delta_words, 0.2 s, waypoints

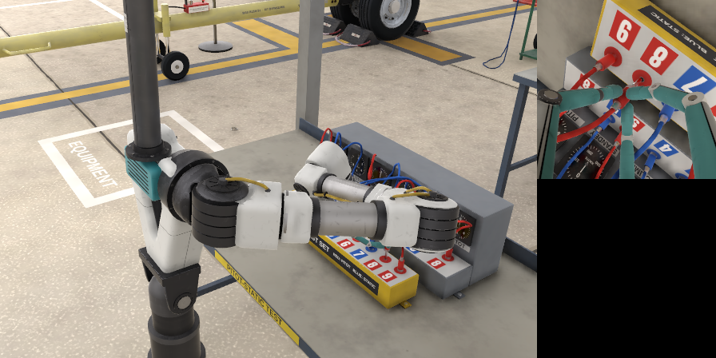R 309 895 1248, 56 83 1, -46 30 84, 9, tips 0 -12 199, 5 3 198, -12 8 200. Base. Camera 1020, 0 49 87, 100 -1 0

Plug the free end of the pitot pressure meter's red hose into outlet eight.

R right 1 down 10 away 1 close 9t500506498i496498499m508494497 B500500500
